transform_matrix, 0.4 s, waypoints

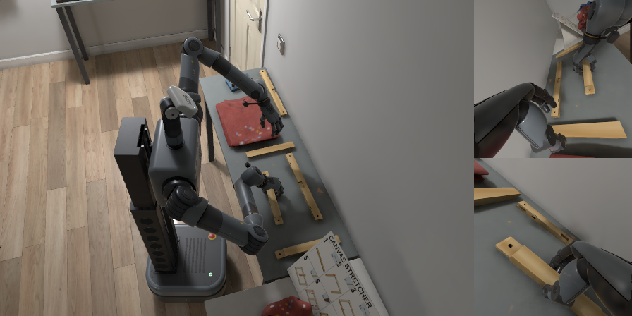R 449 84 19, 0 0 -100, 97 24 0, 30, tips 18 24 123, 26 70 125, 6 70 124, -15 69 122. L 443 352 165, 0 0 -100, -70 72 0, 56, tips 17 -11 124, 27 -82 125, 6 -83 125, -16 -83 121. Base. Camera 261 -904 1575, 1 61 -79, 100 0 2
right matrix: -0.239 0.971 0.004 0.449 0.971 0.239 0.002 0.084 0.001 0.005 -1.000 0.019; gripper: 0.030; thumb: 0.018 0.024 0.123; index: 0.026 0.070 0.125; middle: 0.006 0.070 0.124; ring: -0.015 0.069 0.122
left matrix: -0.716 -0.698 -0.003 0.443 -0.698 0.716 -0.002 0.352 0.003 0.001 -1.000 0.165; gripper: 0.056; thumb: 0.017 -0.011 0.124; index: 0.027 -0.082 0.125; middle: 0.006 -0.083 0.125; ring: -0.016 -0.083 0.121
base: 0.000 0.000 0.000

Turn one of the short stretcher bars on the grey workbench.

right matrix: -0.238 0.971 0.004 0.449 0.971 0.238 0.003 0.083 0.002 0.005 -1.000 0.038; gripper: 0.015; thumb: 0.022 0.064 0.106; index: 0.024 0.045 0.116; middle: 0.006 0.057 0.120; ring: -0.014 0.061 0.120
left matrix: -0.716 -0.698 -0.003 0.443 -0.698 0.716 -0.001 0.352 0.003 0.001 -1.000 0.165; thumb: 0.017 -0.010 0.124; index: 0.027 -0.083 0.125
